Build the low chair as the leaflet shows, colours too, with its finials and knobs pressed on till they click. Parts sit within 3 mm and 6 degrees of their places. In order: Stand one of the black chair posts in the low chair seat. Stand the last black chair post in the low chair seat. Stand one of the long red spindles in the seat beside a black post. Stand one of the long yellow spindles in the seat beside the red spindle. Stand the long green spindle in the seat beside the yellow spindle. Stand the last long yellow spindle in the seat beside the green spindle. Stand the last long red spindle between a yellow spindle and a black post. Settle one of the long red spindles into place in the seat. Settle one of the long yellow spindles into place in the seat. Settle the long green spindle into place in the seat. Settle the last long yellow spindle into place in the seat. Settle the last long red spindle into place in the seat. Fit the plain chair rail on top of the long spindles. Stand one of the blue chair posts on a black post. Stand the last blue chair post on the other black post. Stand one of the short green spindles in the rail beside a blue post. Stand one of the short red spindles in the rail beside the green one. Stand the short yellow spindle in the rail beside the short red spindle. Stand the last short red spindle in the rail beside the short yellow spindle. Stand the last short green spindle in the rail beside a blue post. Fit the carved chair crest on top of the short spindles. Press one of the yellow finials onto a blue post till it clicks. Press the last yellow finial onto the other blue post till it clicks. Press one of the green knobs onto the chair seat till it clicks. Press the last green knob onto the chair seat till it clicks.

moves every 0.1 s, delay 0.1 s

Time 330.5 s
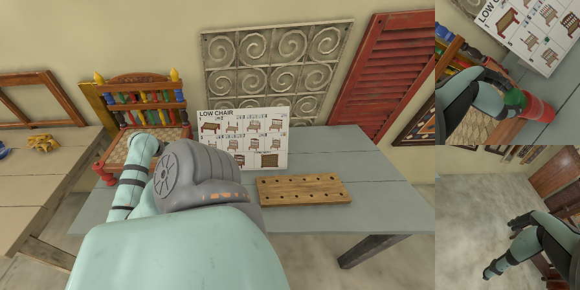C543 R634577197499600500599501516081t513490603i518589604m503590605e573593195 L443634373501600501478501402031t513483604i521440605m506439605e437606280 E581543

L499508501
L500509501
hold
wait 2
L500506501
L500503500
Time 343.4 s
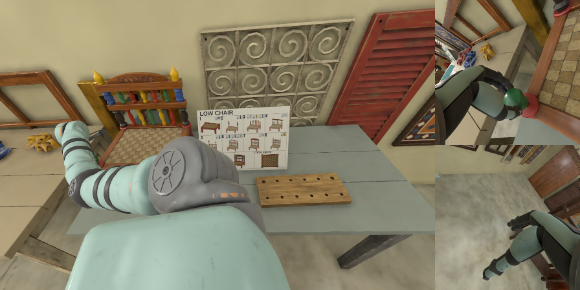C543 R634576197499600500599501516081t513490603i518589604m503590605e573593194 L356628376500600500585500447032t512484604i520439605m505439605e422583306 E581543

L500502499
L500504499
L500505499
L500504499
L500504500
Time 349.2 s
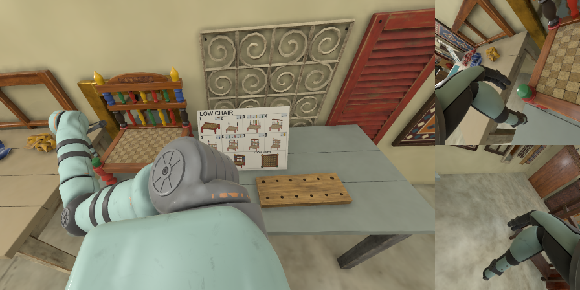C543 R634577197499600500599501516081t513490603i518589604m503590605e573594195 L368613369499600501585501447060t512497604i520424605m505425605e423588294 E581543

hold
hold
hold
hold
hold
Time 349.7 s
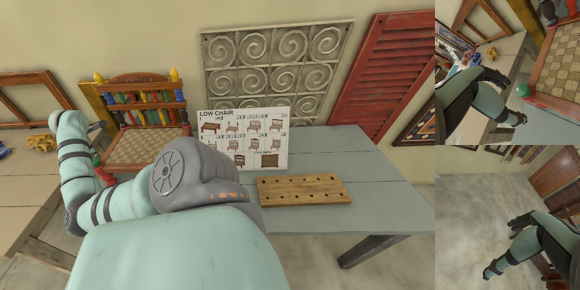C543 R634577197499600500599501516081t513490603i518589604m503590605e573594194 L368613368500600500585500447060t512497604i520424605m505425605e423589294 E581543

hold
hold
hold
hold
hold
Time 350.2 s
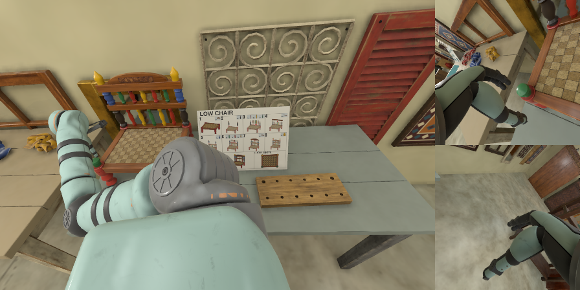C543 R634577197499600500599501516081t513490603i518589604m503590605e573594194 L368613368500600500585500447060t512497604i520424605m505425605e423589294 E581543

done
